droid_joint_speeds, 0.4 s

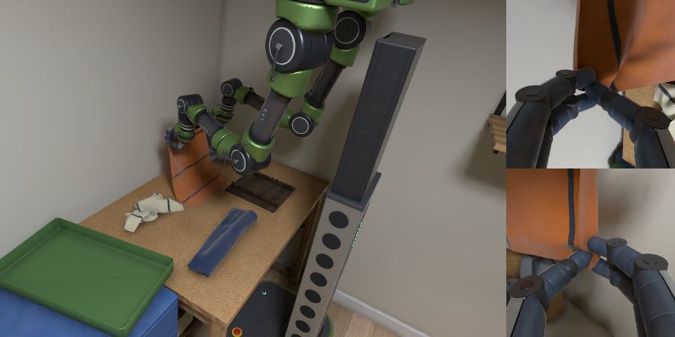R joints -3 7 97 1 -97 -5, 625 -182 259, 73 10 -67, 67 10 74, 0, tips 0 -7 146, 12 6 148, -12 7 147. L joints -19 11 92 -1 -96 7, 625 51 259, 72 -15 -67, -66 14 -74, 0, tips 0 4 145, 12 -5 148, -12 0 144. Torso joints 838. Base. Camera -218 998 939, 37 -77 -52, -86 -50 13

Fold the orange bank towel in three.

[0.00, 0.22, -0.43, -0.02, 0.14, -0.01, 1.00, 0.000, 0.000, 0.000, 0.000, 0.000, 0.000, 0.000, 0.000, 0.000, 0.05, 0.22, -0.46, 0.02, 0.14, -0.04, 1.00, 0.000, 0.000, 0.000, 0.000, 0.000, 0.000, 0.000, 0.000, 0.000, 0.000, 0.000, 0.000, 0.000]
